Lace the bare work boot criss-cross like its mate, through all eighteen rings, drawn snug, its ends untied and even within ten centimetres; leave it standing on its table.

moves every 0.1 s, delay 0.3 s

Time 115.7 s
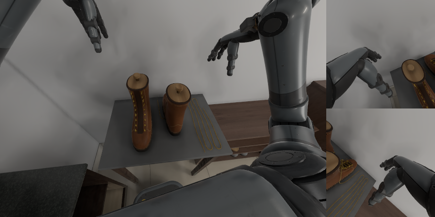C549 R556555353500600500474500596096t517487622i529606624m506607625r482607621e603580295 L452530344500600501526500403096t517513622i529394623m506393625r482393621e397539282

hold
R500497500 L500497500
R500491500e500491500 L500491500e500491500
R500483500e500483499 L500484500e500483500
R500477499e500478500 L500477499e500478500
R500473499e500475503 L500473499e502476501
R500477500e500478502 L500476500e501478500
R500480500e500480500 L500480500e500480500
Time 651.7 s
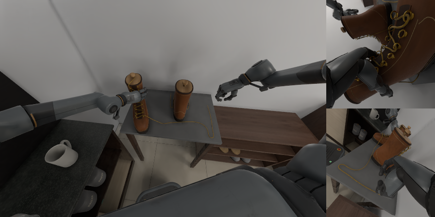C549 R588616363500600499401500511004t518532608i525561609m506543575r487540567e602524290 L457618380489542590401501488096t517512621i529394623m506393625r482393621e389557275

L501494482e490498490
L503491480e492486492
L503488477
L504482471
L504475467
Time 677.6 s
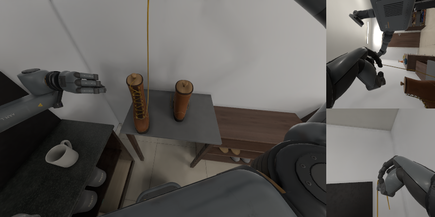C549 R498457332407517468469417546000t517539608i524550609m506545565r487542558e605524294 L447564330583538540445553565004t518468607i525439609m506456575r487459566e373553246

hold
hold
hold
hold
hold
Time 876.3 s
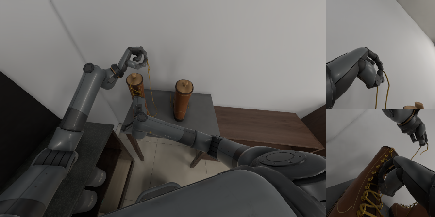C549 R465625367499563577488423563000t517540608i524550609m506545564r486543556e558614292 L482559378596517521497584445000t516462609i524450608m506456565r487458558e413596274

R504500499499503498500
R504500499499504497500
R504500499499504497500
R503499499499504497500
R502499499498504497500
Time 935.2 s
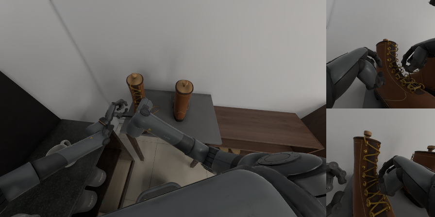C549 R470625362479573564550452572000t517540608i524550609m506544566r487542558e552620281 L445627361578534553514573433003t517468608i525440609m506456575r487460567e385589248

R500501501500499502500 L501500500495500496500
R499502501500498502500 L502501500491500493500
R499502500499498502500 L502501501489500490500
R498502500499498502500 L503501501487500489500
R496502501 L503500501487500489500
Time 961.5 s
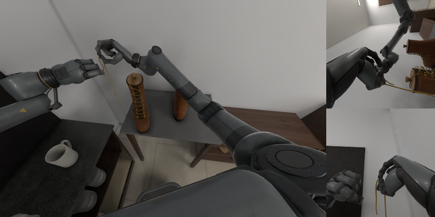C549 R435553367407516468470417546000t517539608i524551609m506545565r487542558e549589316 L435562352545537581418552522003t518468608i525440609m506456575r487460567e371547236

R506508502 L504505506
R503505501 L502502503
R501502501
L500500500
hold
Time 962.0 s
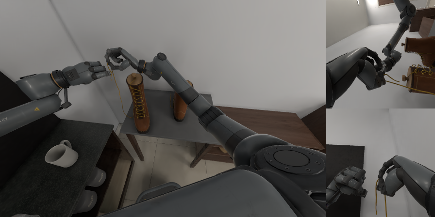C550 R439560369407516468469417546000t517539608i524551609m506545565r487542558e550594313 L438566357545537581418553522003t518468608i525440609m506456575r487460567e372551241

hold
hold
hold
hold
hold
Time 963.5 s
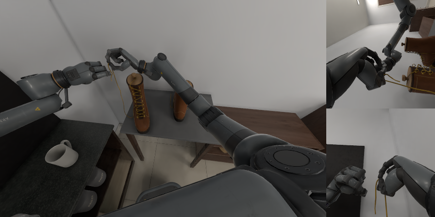C549 R439561369407517468469417546000t517539608i524551609m506545565r487542558e550594313 L438567357545537581418552522003t518468608i525440609m506456575r487460567e372551242

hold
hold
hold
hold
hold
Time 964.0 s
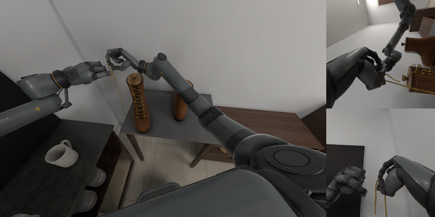C549 R439561369407517468469417546000t517539608i524551609m506545565r487542558e550594313 L438567357545537581418552522003t518468608i525440609m506456575r487460567e372551242

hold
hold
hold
L501501501501500502500
L501502502502500506500
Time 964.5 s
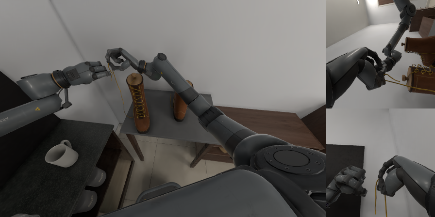C549 R439561369407517468469417546000t517539608i524551609m506545565r487542558e550594313 L438567357545537581418552522003t518468608i525440609m506456575r487460567e372551242

L502503504504500511500
L502504505505500514500
L503505506506500516500
L503506507506499516500
L504507508505499514500
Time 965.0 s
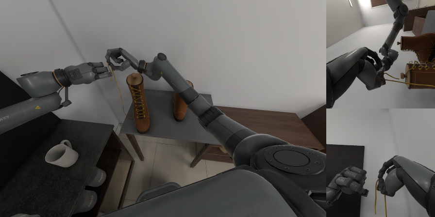C549 R439561369407517468469417546000t517539608i524551609m506545565r487542558e550594313 L438568359541538583412541524003t518468608i525440609m506456575r487460567e372550243

L504506509503500510500
L504505510502500506500
L504504510
L502503507
L501501503
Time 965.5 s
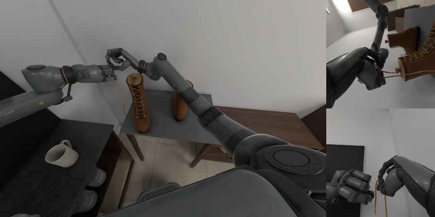C549 R439561369407517468469417546000t517539608i524551609m506545565r487542558e550594313 L440571363531539587405517526003t518468608i525440609m506456575r487460567e374547247

L500500501
hold
hold
hold
hold
Lt500498500i500503500
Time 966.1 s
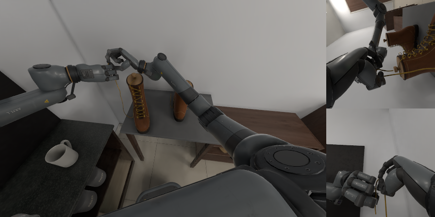C549 R439561369407517468469417546000t517539608i524551609m506545565r487542558e550594313 L441572366530539587405516526003t518468608i525440609m506456575r487460567e375548250

Lt500495500i500505500
hold
Lt500496500i500505500
Lt500497500i500505500
Lt500497500i500505500
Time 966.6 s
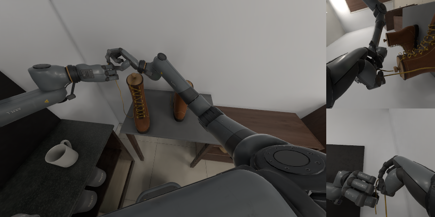C549 R439561369407517468469417546000t517539608i524551609m506545565r487542558e550594313 L441572366530539587405516526000t518465608i525443609m506456575r487460567e375548250

Lt500496500i500505499
Lt500495500i500505499
Li500505498
Lt500498498i500503498
Lt500496497i499505497m500500497r500500498
Lt500495497r500500497
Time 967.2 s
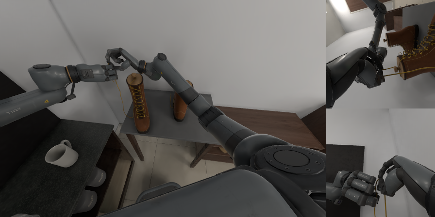C549 R439561369407517468469417546000t517539608i524551609m506545565r487542558e550594313 L441572366530539587405516526000t518461609i524448610m506456575r487460567e375548250

Li500505497m500500497
Lm500500497r500500497
Lm500500497r500500497
L502499499m500500497r500500497
L504498498m500500497r500500497
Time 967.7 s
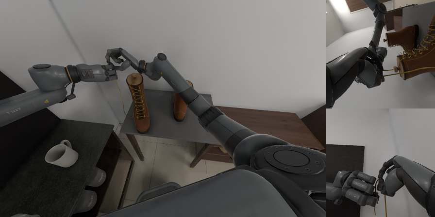C549 R439561369407517468469417546000t517539608i524551609m506545565r487542558e550594313 L441572366530539587405516526000t517461608i524450609m506456572r487460564e375548250

L505497497m500500497r500500497
L505497497m500500497r500499498
L503498498
L501499499m500499498r500499499
Lr500499499
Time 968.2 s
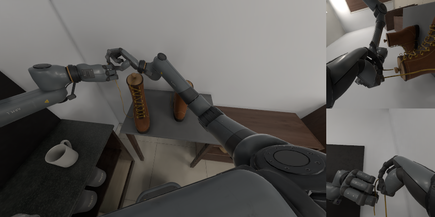C549 R439561369407517468469417546000t517539608i524551609m506545565r487542558e550594313 L442572365530539587405516526000t517460608i524450609m506456568r487460560e374548250

Lr500499499
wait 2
Rt501505498i500496498m500500501r500500501
Rt500500499i500501499m500499504r500499504
Rt501495499i501507499m500500506r500498507
Rt501494499i501508499m500500506r500498507
Rt501493499i501508500m500500506r500499505
Rt500497500i501504501r500500503
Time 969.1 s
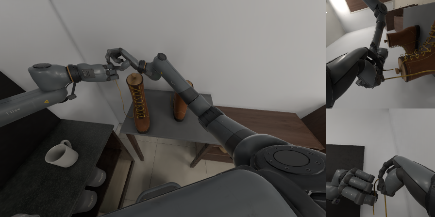C549 R439561369407517468469417546000t517539608i524552609m506545566r487542559e550594313 L443571365530539587405516526000t517460608i524450609m506455565r487458558e374548250

hold
Rm500500501
hold
Ri500499500
R502500500500500499500
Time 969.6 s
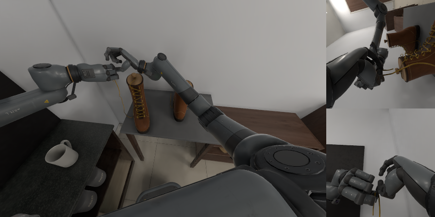C549 R439561369407517468469417546003t518532607i525561609m506544574r487540567e550594313 L443571365530539587405516526000t517460608i524450609m506455565r487458558e374548250

R504500501501500497500
R504500501 Le501494501
L501500500e501488501
Le502482501
Le502484501
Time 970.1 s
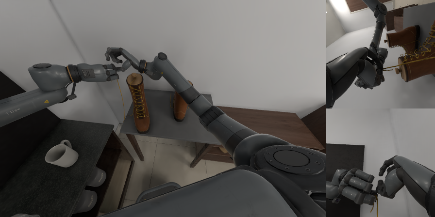C549 R440561369407519468468417546003t518532608i525560609m506544575r487540567e551593313 L443571365530539587405516526000t517460608i524450609m506455565r487458558e374548250

R500499500 Le502483500
R503499501501500497500
R510501503503500492500 L500501499
R516500505504501488500 L499505498500499497500
R517500506505503487500e528479509 L498510497501497493500
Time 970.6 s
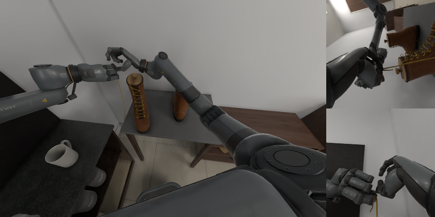C549 R440561369407519468467417545003t518532608i525560609m506544575r487540567e552593313 L443571365530539587405516526000t517460608i524450609m506455565r487458558e375540250

R514500503505504490500e526481507 L496515495501496489500
R509501500504506493500e523487502 L494520493502495485500
R505501499503509496500 L492522493502493483500
R504502498503510498500 L493523493502492483500
R504502497504509499500 L494522493501492483500
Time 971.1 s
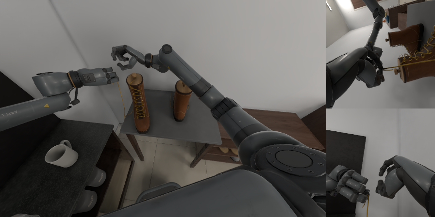C549 R448562372411538474454422541003t518533608i525560609m506544575r487540567e563584317 L442575364531535588406525523000t517460608i524450609m506455565r487458558e374545248

R505503496504509499500 L494521494500492483500e501531487
R506504495503510499500 L495520494500492483500e502528487
R506504495503509499500 L495520494500491483500
R506505494504508499500 L496519494500491483500
R507506494504508500500 L496518494499491483500
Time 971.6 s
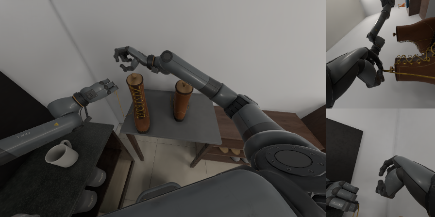C549 R450564371411544491457421544003t518533608i525560609m506544575r487540567e575579316 L438587360528525593417554511000t517460608i524450609m506455565r487458558e373563240

R510506496504508500500 L497518495498491483500
R511507496503508499500 L499518495498491484500
R511508495503508499500 L501517496498491484500e510525492
R511509495503508499500 L502517496498491484500e511524493
R512509495503508500500 L502517496497490484500e513525492
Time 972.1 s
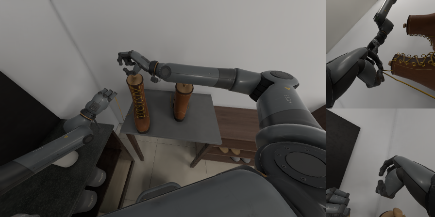C549 R455566369411545509464419546003t518533608i525560609m506544575r487540567e586555317 L435597358519519596438578497000t517460608i524450609m506455565r487458558e376579234

R513509494504508500500 L502517496497490484500
R513510494504507500500 L503517496497490485500
R514510494503507500500 L502516496496490485500
R514511494503507500500 L502515496496490485500
R515512494503507500500 L502515497496489485500
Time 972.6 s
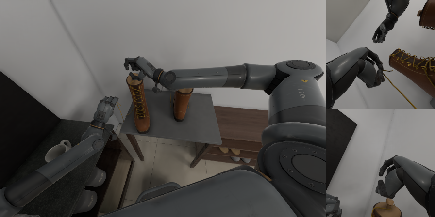C549 R462571367414544526471416546003t518533608i525560609m506544575r487540567e590547315 L435607355508520598466593484000t517460608i524450609m506455565r487458558e383593229

R515513493503506501500 L503515497496489485500
R515514494503506501500 L502514497495490485500
R513516496503506501500 L503513497495490485500
R511519497503506501500 L505511498495489486500e518515500
R509521498503506501500 L507508499495489486500
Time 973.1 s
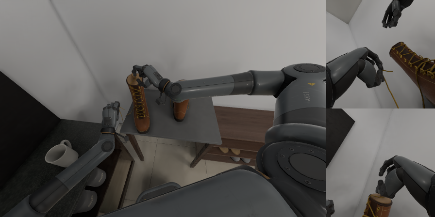C549 R470578364419542540477413544003t518533608i525560609m506544575r487540567e595548311 L436616353496527596498596473000t517460608i524450609m506455565r487458558e392605225

R507523499503506502500 L510503501495489486500
R507525501503506502500 L512500502494488486500
R507527501503506502500 L514498503494488486500
R507528501503506502500 L515496503494489486500
R507528501502506502500 L515495504494489487500
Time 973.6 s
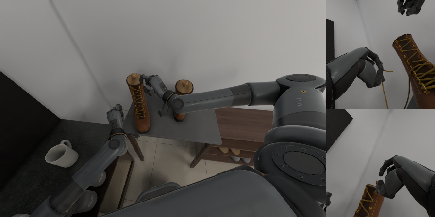C549 R476588363423538552483411541003t518533608i525560609m506544575r487540567e596556310 L439621353486538591530589467000t517460608i524450609m506455565r487458558e403614225

R506528501502505502500 L515495504494489487500
R505527501502504502500e491519501 L515495504493489487500
R503526503501504502500 L515495504493489487500e529506520
R500524505 L516496505495490489500e521501525
R498523506 L517496507496492492500e512496528
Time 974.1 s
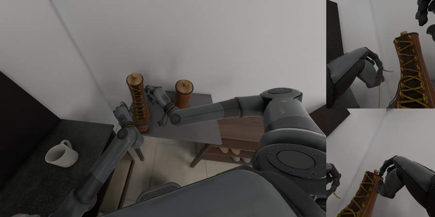C549 R480603363428533561491408538003t518533608i525560609m506544575r487540567e594568309 L446620354479553582559574467000t517460608i524450609m506455565r487458558e419621231

R497522506 L518497509497496496500e505493528
R496520506 L516498509498498498500e501493524
R497516505 L512499507e500494518
R498512503 L508499504e499496511
R499507501 Le498498505
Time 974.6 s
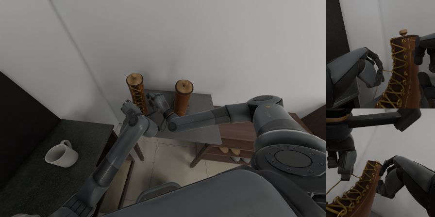C549 R480616366430531564494407537003t518533608i525560609m506544575r487540567e588576310 L455619357477564573575559472000t517460608i524450609m506455565r487458558e429621244

hold
R500500500
hold
hold
L498502501499498501500
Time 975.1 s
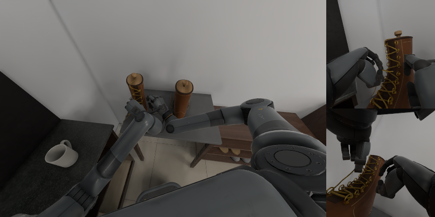C549 R479622368430531564494408538003t518533608i525560609m506544575r487540567e585579311 L459618359477565572576558472000t517460608i524450609m506455565r487458558e429619250

L496503502498495502500
L494504503497494502500
L494506505497493502500
L496506506498495502500
L499505507499498501500
L500504505499499500500
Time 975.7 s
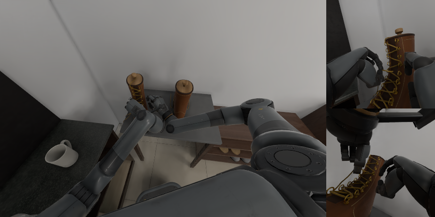C549 R479622368430531564494408538003t518533608i525560609m506544575r487540567e585579311 L457619359471567569576559475000t517460608i524450609m506455565r487458558e431619252

L500502503
hold
hold
hold
hold
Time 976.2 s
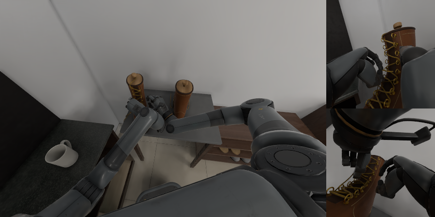C549 R479622368430531564494408538003t518533608i525560609m506544575r487540567e585579311 L456622362467568566577560477000t517460608i524450609m506455565r487458558e434618255

hold
hold
R500500502498500501500 L500499501498499500500
R500500504495500502500 L501499501495498500500
R500500506491500504500 L503498502492497500500
R501501507489500505500 L504497502491496500500
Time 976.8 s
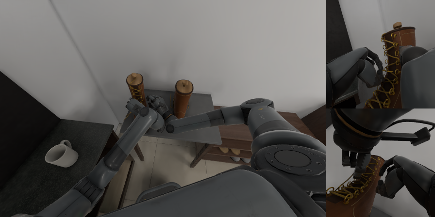C549 R479622368430531564494408538003t518533608i525560609m506544575r487540567e585579311 L456622362467568565577560477000t517460608i524450609m506455565r487458558e434618255

R501501506490500504500 L504498502493497500500
R500500504493500503500 L503499502496498500500
R499499502 L503501502
L504500503
R500500500 L504500503500501500500
